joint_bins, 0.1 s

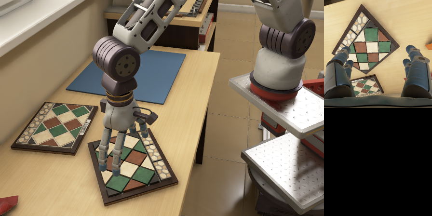R joints -9 37 94 0 49 -29, 902 90 125, 0 0 -100, 79 62 0, 126, tips 19 -71 147, 18 73 147, -18 73 147, -18 -73 146. Torso joints 317. Base. Camera 1085 645 670, -37 -72 -59, -89 46 0

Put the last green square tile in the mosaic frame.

128 124 132 128 128 128 255 128 127 128 128 128 128 128 128 128 128 128 128 128 128 128 128
